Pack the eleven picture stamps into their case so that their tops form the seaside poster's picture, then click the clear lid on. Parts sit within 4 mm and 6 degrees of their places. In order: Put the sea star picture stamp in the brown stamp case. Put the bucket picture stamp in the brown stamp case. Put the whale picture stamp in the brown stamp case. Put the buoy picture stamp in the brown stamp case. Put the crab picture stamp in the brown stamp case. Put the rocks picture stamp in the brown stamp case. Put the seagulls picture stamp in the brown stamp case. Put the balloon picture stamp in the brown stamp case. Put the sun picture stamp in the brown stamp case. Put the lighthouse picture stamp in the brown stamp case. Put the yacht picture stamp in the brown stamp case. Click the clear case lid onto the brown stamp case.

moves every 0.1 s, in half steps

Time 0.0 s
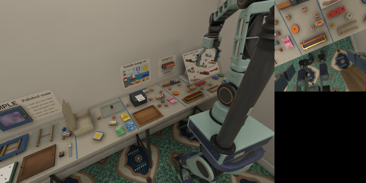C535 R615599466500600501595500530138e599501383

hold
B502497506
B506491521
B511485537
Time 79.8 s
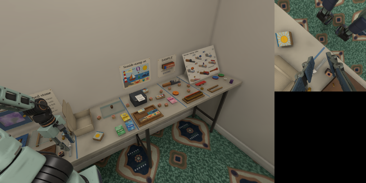C535 R389647355510600499486501401038e389509300

R379512501498482499500
R385512535500488500500
R400510567499494502500
R417508593
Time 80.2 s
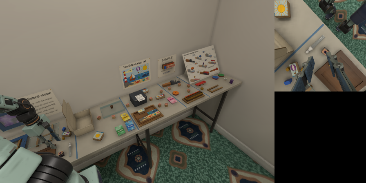C535 R362650363511599500496500400038e375518301

R436512609
R448516619
R464528609
R481542589
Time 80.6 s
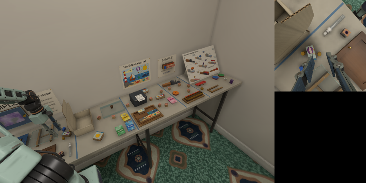C535 R353653383511599499496499400038e365532316

R493544559
R499532529
R503518513
R503508504
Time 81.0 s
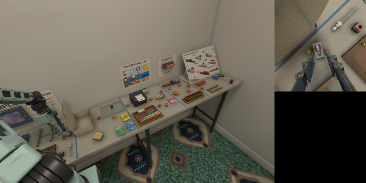C535 R352661391510599499496500400038e363539323

hold
hold
hold
R502502501
R502508501
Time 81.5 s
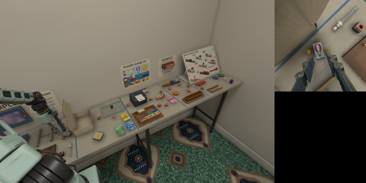C535 R352661391510599500496500400038e363539324

R502512501
R503512499
R501510498
R501510498
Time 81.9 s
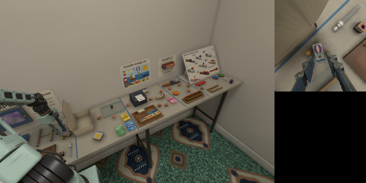C535 R352664391510599499496500400038e363540324

R502512501
R502512501
R502512501
R500510500
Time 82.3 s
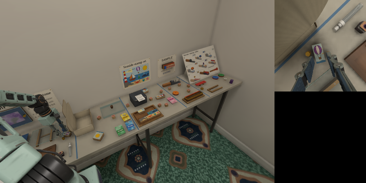C535 R353666391510599500496500400038e362541325

R502510501
R500508500
hold
hold
hold
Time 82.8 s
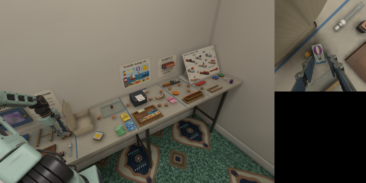C535 R352667391510599500496500400038e362542326

R502500501501500498483
hold
hold
hold
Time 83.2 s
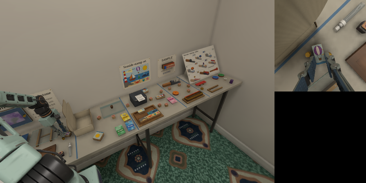C535 R353667392511599500496500400027e362543325

R500492500
R498476499
R503462490
R514458471
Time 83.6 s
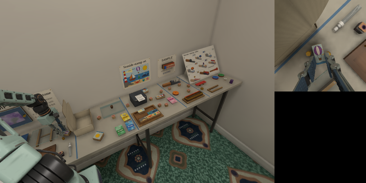C535 R353663391511599500496500400027e363539323

R526462446e517450452
R541466417500500500500e524440438
R549466399
R553466392
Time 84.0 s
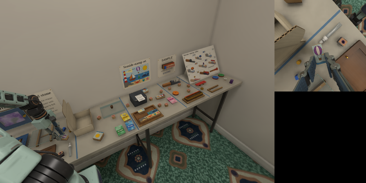C535 R361655374510600501496501400027e369526311

R548470399
R540476415
R532482435
R519488460
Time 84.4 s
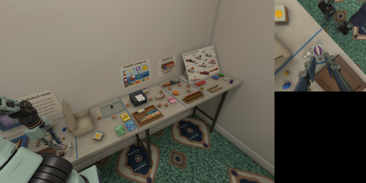C535 R369649356510600501496501400027e379515298

R510494480
R504498493
hold
hold
hold
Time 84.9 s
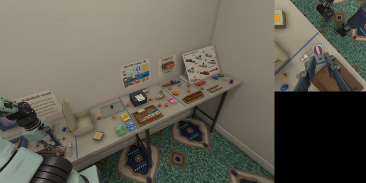C535 R371649353510599500496501400027e381514297

B500499500
B500497500
B500494500
B500491500
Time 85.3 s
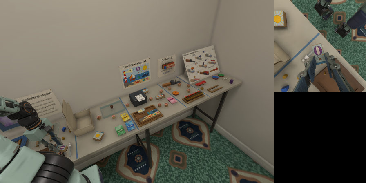C535 R372649354511599500496501400027e382514297

B500489500
B500486500
B500483500
B500481500
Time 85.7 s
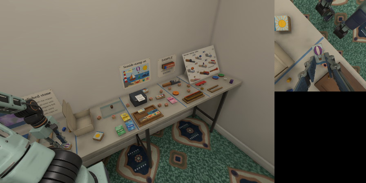C535 R377649356511599500496501400027e387514300

B500479500
B500476500
B500474500
B500473500
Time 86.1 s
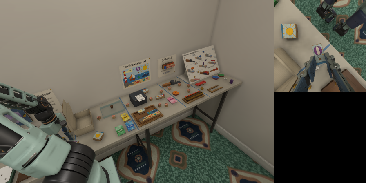C535 R388649361510599500496501400027e396514304

B500471500
B500469500
B500467500
B500465500
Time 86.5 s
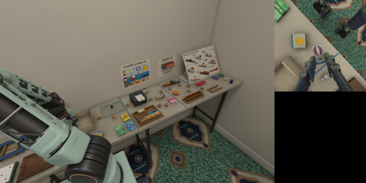C535 R400649367511599500496501400027e408514310

B501463500
B501463500
B500463500
B500462500
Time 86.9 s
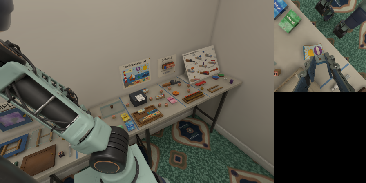C535 R414649375511599500496501400027e422514318

B500460500
B500460501
B500460501
B500461500
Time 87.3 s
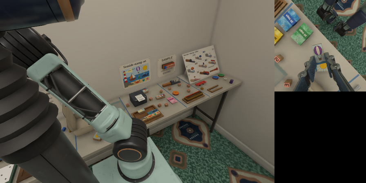C535 R430649382510599500496501400027e438514325

B500460500
B500460500
B500460500
B500461500
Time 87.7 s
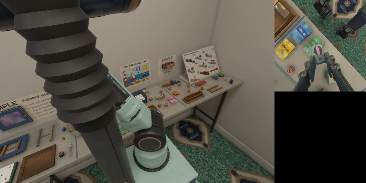C535 R444649389510599500496501400027e453514333

B500463500
B500463500
B500465500
B500466500
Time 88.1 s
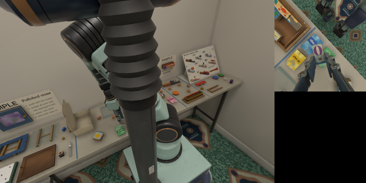C535 R460649397510599500496501400027e468514340

B500468500
B500469500
B501470500
B501473500
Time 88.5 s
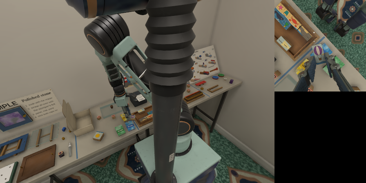C535 R471649403510599500496501400027e480514346

B500475500
B500477500
B500479500
B500482500
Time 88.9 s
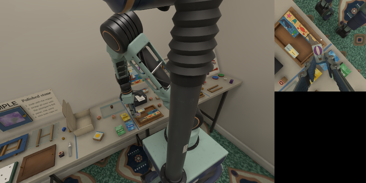C535 R479649407510599500496501400027e489514351

B500485500
B500487500
B500489500
B500492500
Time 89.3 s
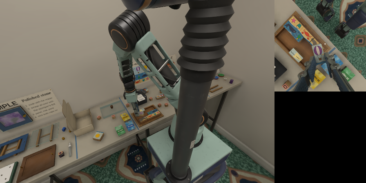C535 R484649409510599500496501400027e494514353

B500495500
hold
hold
hold
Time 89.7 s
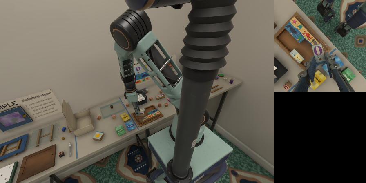C535 R486649410510599500496501400027e495514354

R505500504500488500500
R508500511500472500500
R514502518500452500500
R518502522500438500500
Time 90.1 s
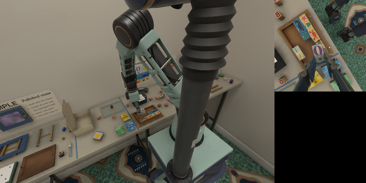C535 R488649413510599503522501403027e497513356

R521502526500428500500
R523502527498424499500
R523504527498422499500
R522506528500422500500
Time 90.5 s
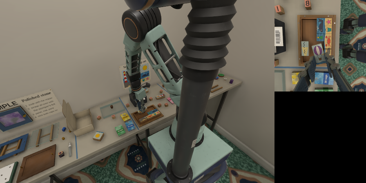C535 R492650418508599507566500425027e503510362

R522506528499422502500
R523506527500422500500
R522508528500422500500
R520508528500422500500
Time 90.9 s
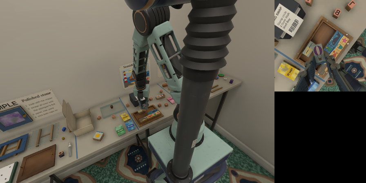C535 R497652425502599511598500481027e511509370

R522512528500422500500
R523514527500424500500
R517518524500434500500
R513518520500448500500
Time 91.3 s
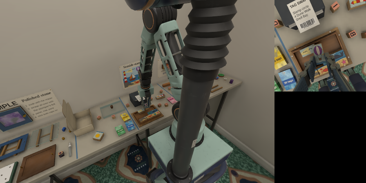C535 R502655430497599510594500533027e519509379

R507518512500466500500
R504514506500484500500
R501508503
hold
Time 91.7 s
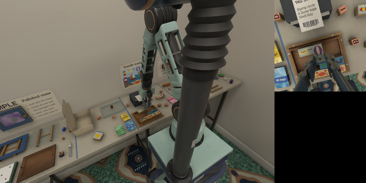C535 R502657432496599510590500544027e521511384

R500500500500500500500
hold
hold
R505502498
R508504497502500501500
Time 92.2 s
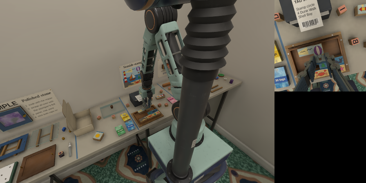C535 R503658431496599510590499544027e521511384

R507508499
R502508501
R500510500
R500510500
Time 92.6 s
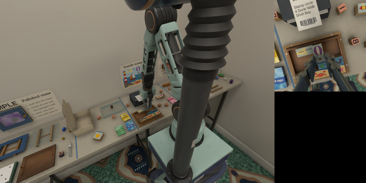C535 R504660431495599510590500544027e521512386

R500512500
R500512500
R500510500
R500510500
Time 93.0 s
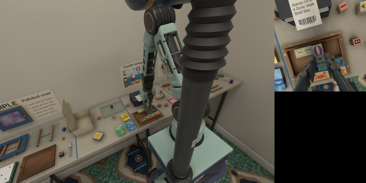C535 R504662431495599511590500544027e520513388

R500512500
R500512500
R498510499
R496510498
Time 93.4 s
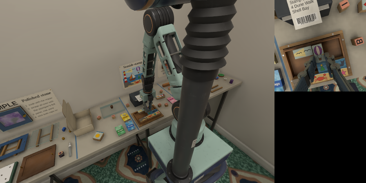C535 R504664431495599511590500544027e520515390

R496512498
hold
hold
R500500500
hold
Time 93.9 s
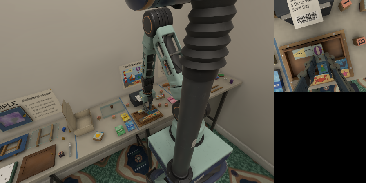C535 R503666431495599511590500544027e519516391

R500500500500500500510
R500500500500500500507
hold
hold
hold
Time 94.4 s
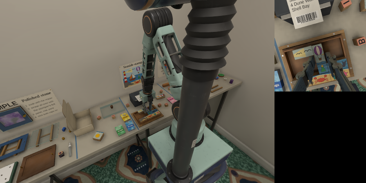C535 R503666431495599511590500544034e519516391

R500492500
R500478500
R488466492500490500500
R469460481498474499506
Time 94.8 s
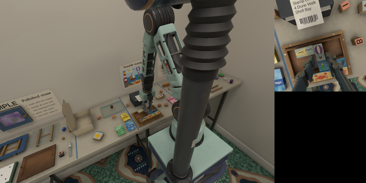C535 R502662430495599510589500546034e520513388

R447462467498458499500
R427470458496442498516
R418478453496432498500
R415484451497430496512
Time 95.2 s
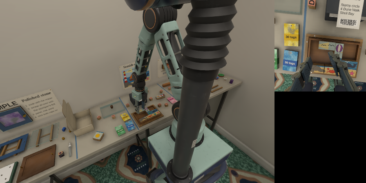C535 R488655422493600506564500577050e519510381

R413488451499430497500
R415492451498432499510
R415494451496432498500
R413496451497430496500
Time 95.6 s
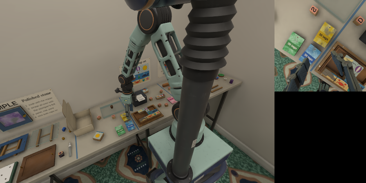C535 R471653413493600502522499597065e514511380

R414498453499432497500
R414500453501430498500
R414502453501430498500
R414502453501432498500e453526501
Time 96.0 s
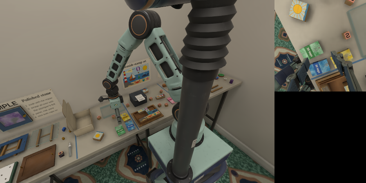C535 R452653402496600499470500595066e506516381

R412506452501432498500
R414508453501432498500
R416512454501432498500
R416516454502432501500
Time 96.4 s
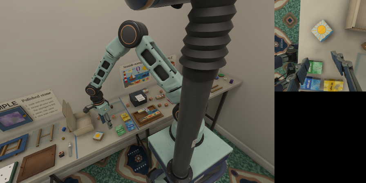C535 R433654392499600499427500568066e494523382

R423522458502440501500
R439526466502452501500
R460526478502468501500
R482520491502484501500
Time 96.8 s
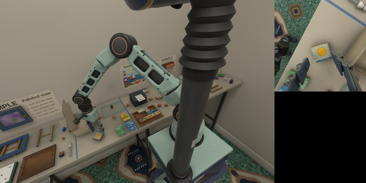C535 R418659384501600500405501532066e484533382

R493512496
R497504501499500502500
hold
hold
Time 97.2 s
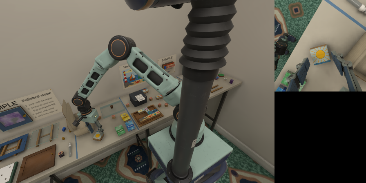C535 R416661383500600500404500528066e483534383

R500502500
R500514500
R500524500
R500526500
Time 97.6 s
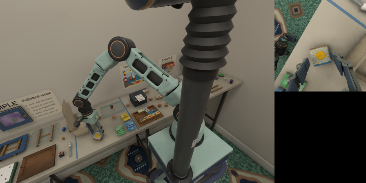C535 R417664383500600500404500528066e482535383

R500520500
R500512500
hold
hold
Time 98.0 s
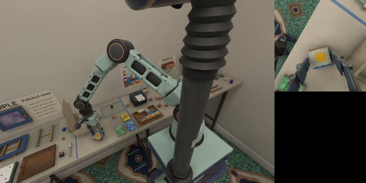C535 R416667383500600500404500528066e481537383

hold
R500500500499500502483
hold
hold
hold
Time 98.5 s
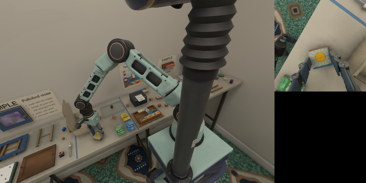C535 R416667383499600500404499528055e481537383

hold
hold
R500490500
R500472500
R510456503502506501500
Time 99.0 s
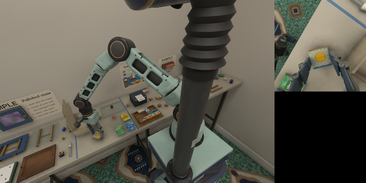C535 R417663383499600500404499529055e483535383

R526446506501516498500
R553450510501530498500
R578460518500548500500
R594472526500560500500
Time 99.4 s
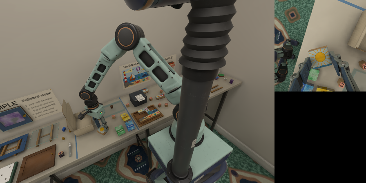C535 R430653386498600501416498554055e492524380

R597480530498562499500
R598486532499562497500
R598488537499564497500
R594490540499564497500
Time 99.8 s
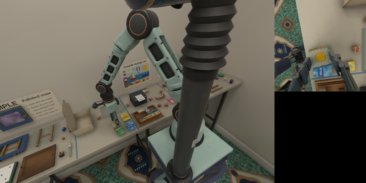C535 R451650393499600500450499587055e505514377

R592492543499564497500
R592494545501564498500
R590494549501564498500
R586496551501564498500
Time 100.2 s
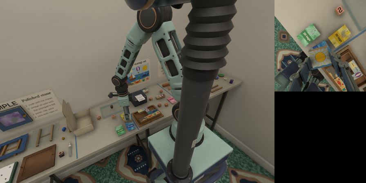C535 R471649404500600501497499600055e515509375

R584498555500564500500
R583500558500564500500
R581502562501564498500
R577506565501562498500
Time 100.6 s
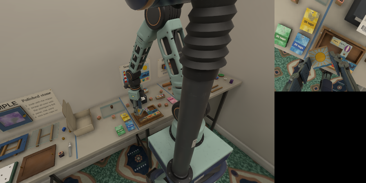C535 R489649417500600500545500590055e521507376

R577508569501564498500
R574510572501562498500
R569514572501560498500
R561518566501554498500
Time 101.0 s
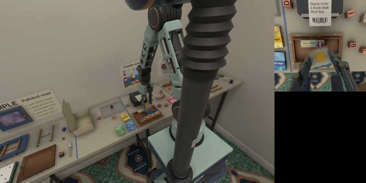C535 R505652432500600500580500560055e524510383

R549524555503544499500
R532524538503530499500
R517518520502514501500
R505512507500504500500
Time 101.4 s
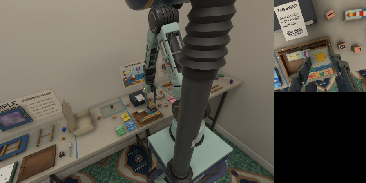C535 R511656439500600501590500544055e524513390

hold
hold
hold
hold
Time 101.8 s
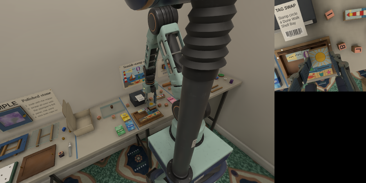C535 R511657439501600500590499544055e524514391

R498504499502500501500
R498508499
R498512499
R500512500
